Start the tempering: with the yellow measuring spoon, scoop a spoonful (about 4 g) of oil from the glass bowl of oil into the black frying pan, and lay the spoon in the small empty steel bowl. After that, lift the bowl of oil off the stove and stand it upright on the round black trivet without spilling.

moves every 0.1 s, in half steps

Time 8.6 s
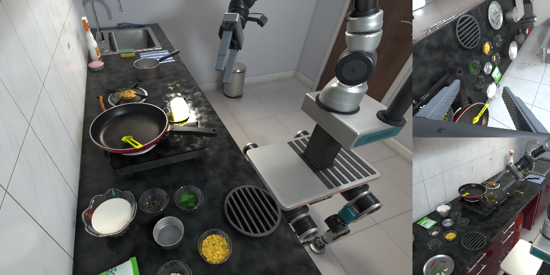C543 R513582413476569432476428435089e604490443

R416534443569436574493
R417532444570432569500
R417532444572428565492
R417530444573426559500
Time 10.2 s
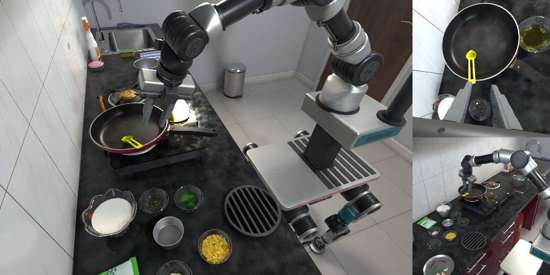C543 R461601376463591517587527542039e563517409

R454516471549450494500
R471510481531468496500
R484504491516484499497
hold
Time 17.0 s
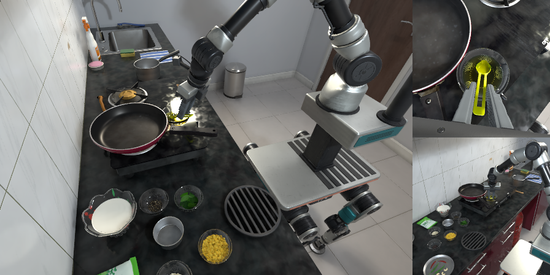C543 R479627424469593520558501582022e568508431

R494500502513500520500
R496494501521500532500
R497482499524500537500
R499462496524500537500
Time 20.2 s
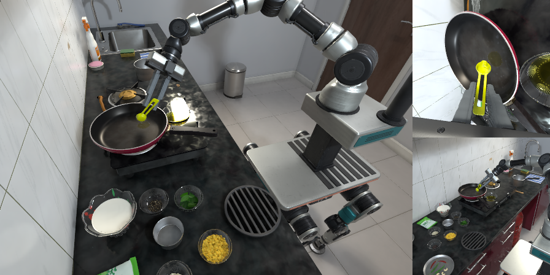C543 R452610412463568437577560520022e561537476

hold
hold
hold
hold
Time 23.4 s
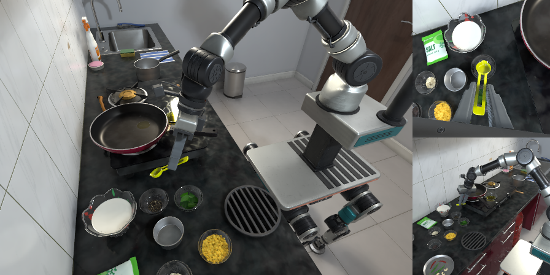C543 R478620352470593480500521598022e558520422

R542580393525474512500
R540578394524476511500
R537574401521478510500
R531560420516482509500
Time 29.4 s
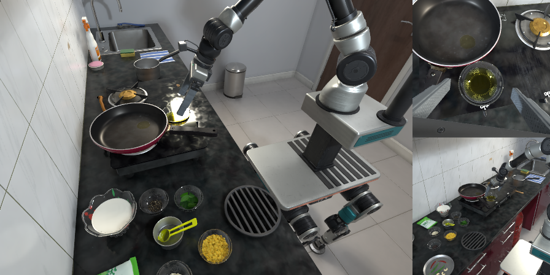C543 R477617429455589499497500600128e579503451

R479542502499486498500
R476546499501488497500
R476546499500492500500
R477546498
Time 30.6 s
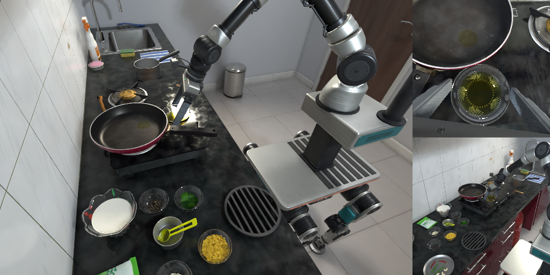C543 R471631429456590496490500599122e568513453

hold
R500500500500500500494
R500500500
hold
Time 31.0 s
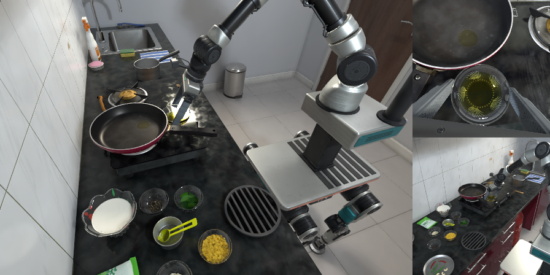C543 R471631429456590496490500599115e568513453

hold
R510492508500500500494
R521478513
R529454514
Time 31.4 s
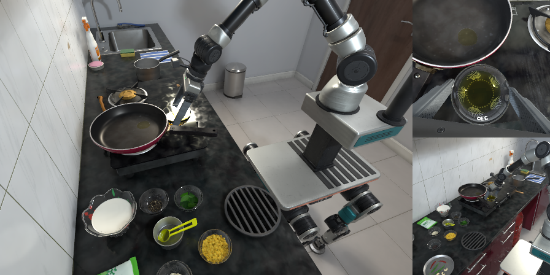C543 R472630430456590496490500599114e569512454

R531432511500498500500
R532412501500496500500
R533404488
R542414462500492500500
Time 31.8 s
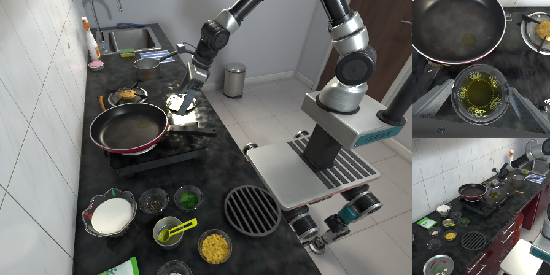C543 R476619431456590495489500599114e578505456

R556432436500490500500
R567460412500488500500
R571480398500488500500
R575494388500488500500
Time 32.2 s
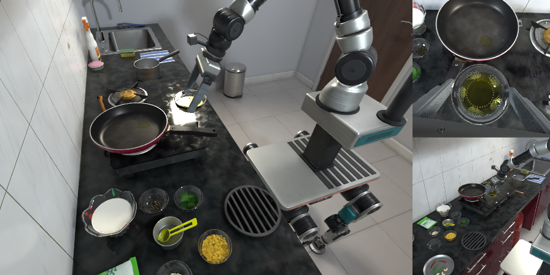C543 R487609419456589493483500598114e587498451

R575498388500488500500
R576498387500486500500
R576498387499486498500
R576500387499486498500
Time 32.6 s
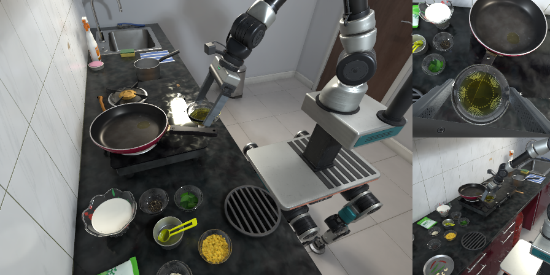C543 R499609400456589490476500597114e593494442

R576500387499486498500
R573504389500486500500
R572512392500486500500
R570524396500488500500
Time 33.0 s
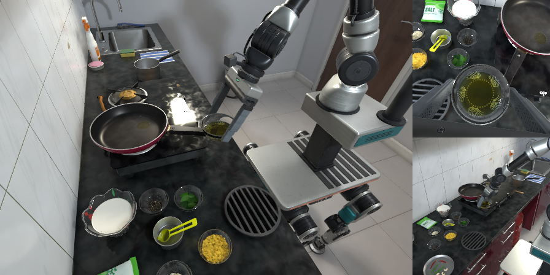C543 R511609382458590486468500595114e596491434

R566536401500488500500
R562550409500490500500
R557562416500490500500
R552572422499490498500
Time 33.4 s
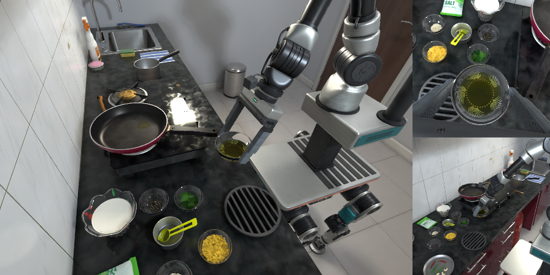C543 R520615368458590484463499593114e594493426

R550578426500490500500
R549580429500492500500
R549580429500492500500
R547576433500492500500e461538430
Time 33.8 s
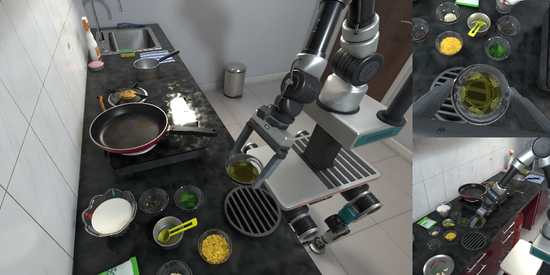C543 R529630355460590482458499591114e588497414

R543572438498492501500
R535560448498494501500
R527544461
R515524476499496498500
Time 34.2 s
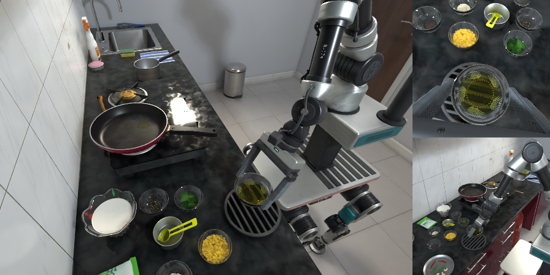C543 R536640346460590480455499589114e582503404

R508510490
hold
R502500499500500500500
hold
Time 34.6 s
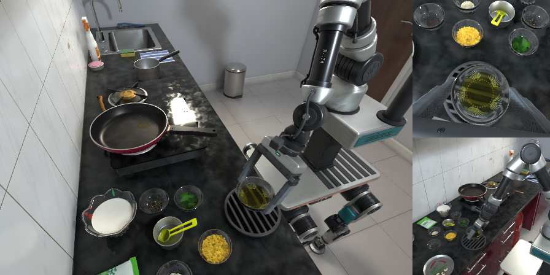C543 R537642344461590479454500589114e581504403

hold
hold
hold
R501512497
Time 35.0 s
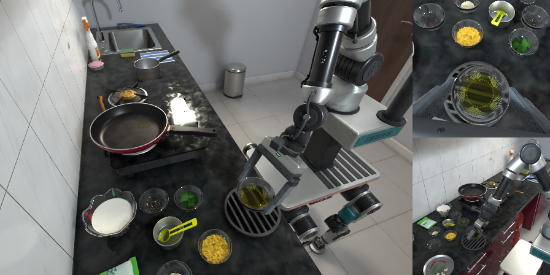C543 R537642344461590480454500589114e581504403

R501524494
R502536492
R502536492
R501530494
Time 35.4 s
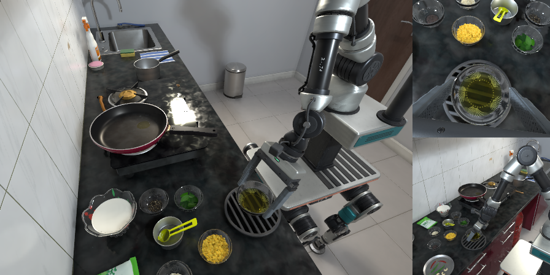C543 R537647343461590480454500589114e578507401

R501524497
R499514498
R500508500
hold
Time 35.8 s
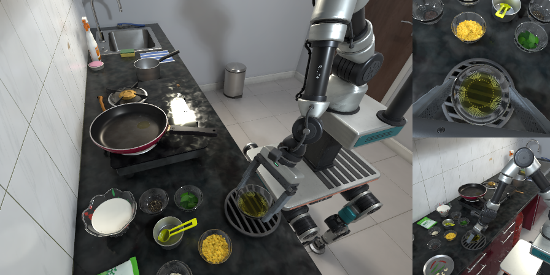C543 R537650343461590480454500589114e575510400

hold
hold
R500502500500500500514
hold
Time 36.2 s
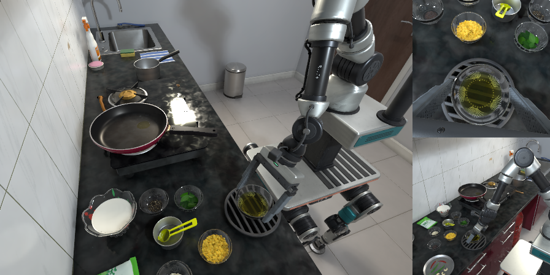C543 R537650343461590480454500589128e575510400

hold
hold
R504490502
R512474507
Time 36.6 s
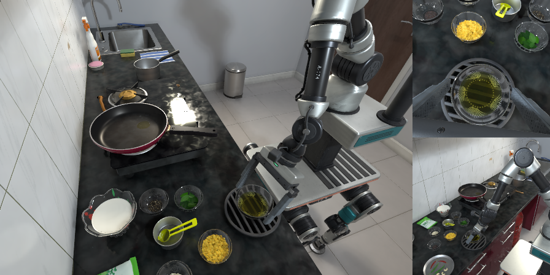C543 R537650343461590480454500589128e575510400

R521450510
R530428513
R535410517
R538400518
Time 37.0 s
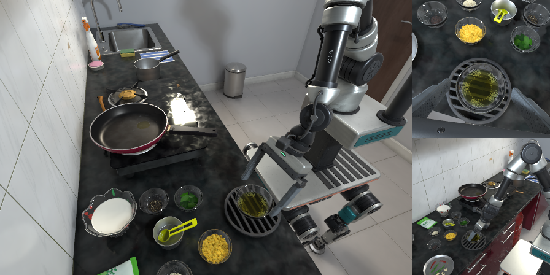C543 R541640345461590479454500589128e584502404

R534406518
R527424516
R518450509
R511474505
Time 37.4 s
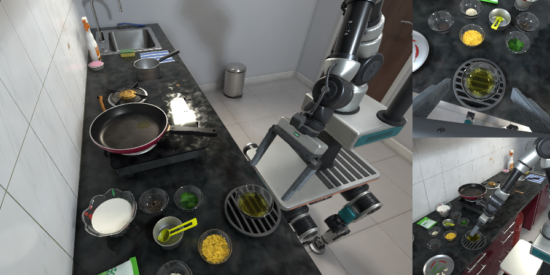C543 R546626347460589479454500589128e596494412

hold
hold
hold
hold
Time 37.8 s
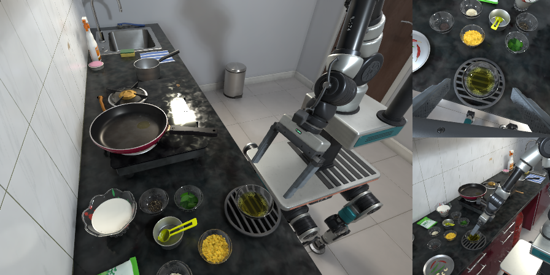C543 R546625348461590479454500589128e597493413

hold
hold
hold
hold
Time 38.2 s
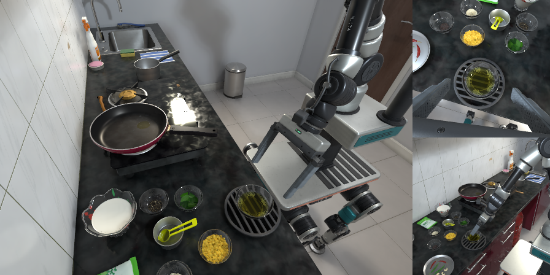C543 R546625347461590480454500589128e597493412

hold
hold
hold
hold
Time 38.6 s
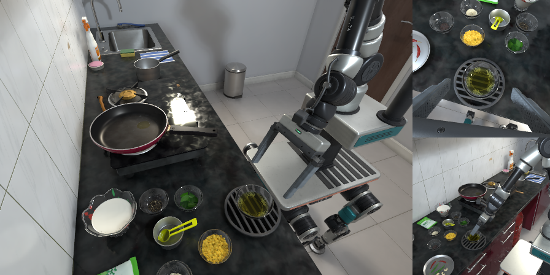C543 R546625347461590480454500589128e597493412

hold
hold
hold
hold
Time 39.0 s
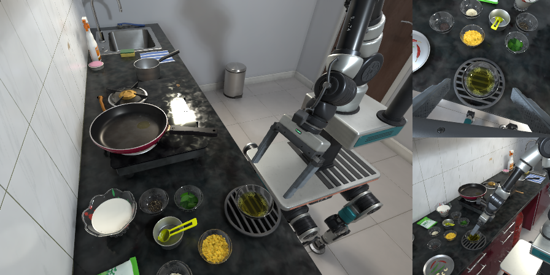C543 R546625347461590480454500589128e597493412

done
